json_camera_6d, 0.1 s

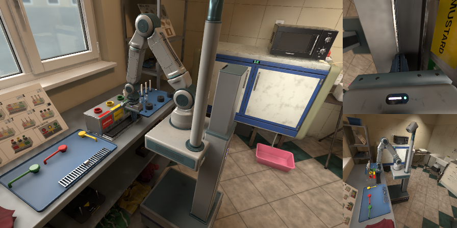R -239 34 1168, -5 85 52, -89 -27 36, 2. Base. Camera 1483, 5 -85 -52
{"arm": {"position": [-0.239, 0.034, 1.168], "rotation": [-0.449, 0.444, -0.775, -0.892, -0.275, 0.360], "gripper": 0.002}, "base": [0.000, 0.000, 0.000]}

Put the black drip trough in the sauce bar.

{"arm": {"position": [-0.239, 0.034, 1.168], "rotation": [-0.449, 0.444, -0.775, -0.892, -0.275, 0.360], "gripper": 0.018}, "base": [0.000, 0.000, 0.000]}
